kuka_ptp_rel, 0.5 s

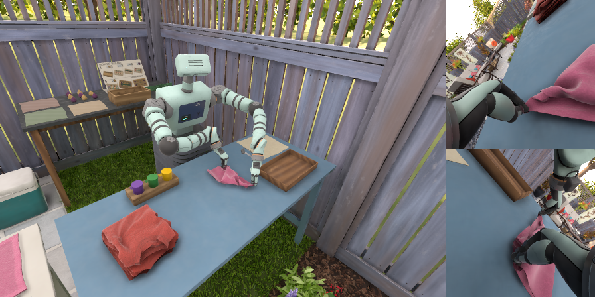R joints 87 36 -82 121 73 -112 139, 460 -7 13, 0 0 -100, 100 5 0, 0, tips 12 40 104, 18 41 105, 4 39 104. L joints 99 34 -89 63 103 -41 17, 682 2 32, 2 -2 -100, -70 71 -3, 0, tips 9 -45 100, 15 -40 103, 2 -46 106. Torso joints 142. Base. Camera 1219 -703 775, -63 57 -53, 65 76 4

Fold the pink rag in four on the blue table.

R: PTP_REL {A1 2.10, A2 0.27, A3 1.25, A4 1.15, A5 3.19, A6 -1.10, A7 0.01}
L: PTP_REL {A1 1.17, A2 0.69, A3 0.25, A4 0.45, A5 1.05, A6 -1.91, A7 1.00}
